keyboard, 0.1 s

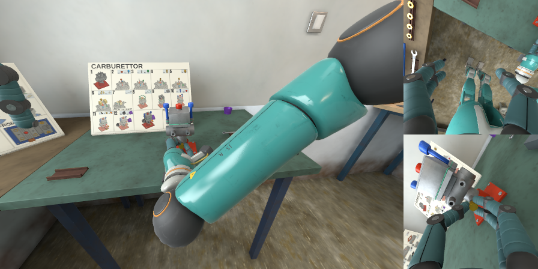R -65 226 343, -14 14 98, 57 82 -3, 5, tips 0 -10 145, 12 12 146, -12 13 146. L -275 62 132, 1 100 1, 87 -1 49, 95, tips 0 56 146, 12 -55 147, -12 -56 147. Base. Head -9 29. Camera 283, 0 48 88, 100 0 0

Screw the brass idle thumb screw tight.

R> f1 k1 e1 j5 x5
